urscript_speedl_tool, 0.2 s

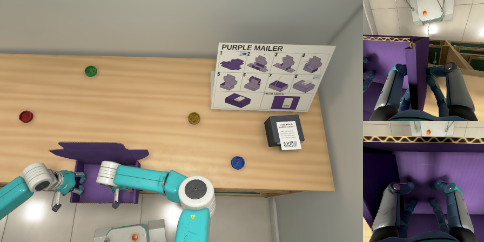R -217 1009 110, 1 100 -1, -71 1 71, 40, tips 0 -27 124, 26 0 123, 0 26 124, -28 0 124. L -389 1002 100, 23 97 0, -69 16 -71, 13, tips 0 13 115, 12 0 117, 0 -13 117, -16 0 117. Base. Camera 1845, 1 94 34, 100 -1 0

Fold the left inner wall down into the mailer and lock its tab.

speedl(in_tool([-0.056, 0.089, -0.028, -0.03, -0.01, -0.02]), a=5) # right
rq_move(174) # right
set_thumb([0.000, 0.000, 0.000]) # right
set_index([0.000, 0.000, 0.000]) # right
set_middle([0.000, 0.000, 0.000]) # right
set_ring([0.000, 0.000, 0.000]) # right
speedl(in_tool([-0.049, -0.050, 0.008, -0.17, -0.17, -0.03]), a=5) # left
rq_move(255) # left
set_thumb([0.000, -0.006, -0.002]) # left
set_index([-0.003, 0.000, -0.005]) # left
set_middle([0.000, 0.006, -0.008]) # left
set_ring([0.000, 0.000, 0.000]) # left
set_base([0.000, 0.000, 0.00])
